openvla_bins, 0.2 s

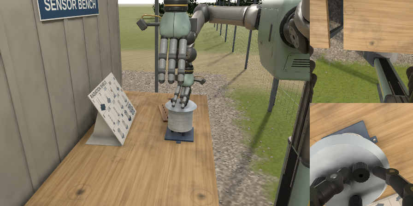R 150 -7 1222, -3 94 33, -45 29 -85, 30, tips 0 -24 145, 23 97 134, 0 23 146, -23 97 134. L 51 -89 657, 0 93 38, 16 -38 91, 126, tips 0 76 145, 23 -74 147, 0 -74 147, -23 -74 147. Base. Camera 660, 0 -93 -38

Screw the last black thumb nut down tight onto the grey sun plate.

128 128 128 128 45 94 61 128 128 128 128 129 127 128 128 128 128 129 127 128 128 128 128 128 128 255 128 128 128 128 128 128 128 128 128 128 128 128 128 128 128
